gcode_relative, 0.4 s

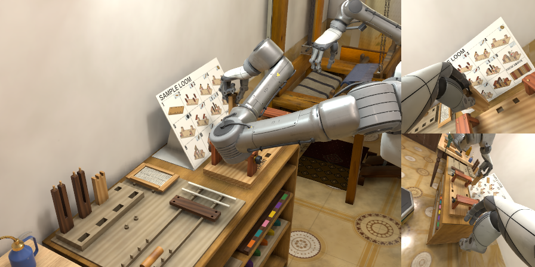R 649 -270 1002, 0 0 -100, 12 99 0, 43, tips 14 21 134, 25 80 136, 7 80 135, -11 43 71. L 672 168 985, 6 3 -100, -91 -40 -7, 11, tips 16 -38 134, 26 -65 136, 7 -65 135, -12 -47 60. Base. Camera -424 1069 1678, 71 -49 -51, -58 -81 -2

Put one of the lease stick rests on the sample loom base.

T1 G91 G1 X0.0 Y0.0 Z0.0 A0.0 B0.0 C0.0 S43.2
T2 G91 G1 X35.6 Y-70.6 Z-47.6 A0.0 B0.0 C0.0 S0.0
